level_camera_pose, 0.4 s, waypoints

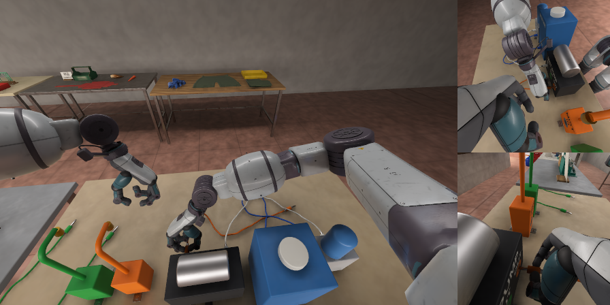R -151 664 223, 18 90 -39, -98 20 1, 1, tips 24 42 133, 27 72 135, 9 55 82. L -302 473 290, -28 86 -44, -88 -41 -24, 10, tips 24 -37 133, 26 -80 135, 9 -54 93. Base. Camera 1547, 0 65 76, 100 0 0
R462666306518590461402520501001t500500500i500500500m500500500 L425618323472586456412459476010t500500500i500500500m500500500 B500500500

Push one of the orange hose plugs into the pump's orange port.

R463666303518590461402521501000t503520490i504482489m500501497 L425618322m500500499
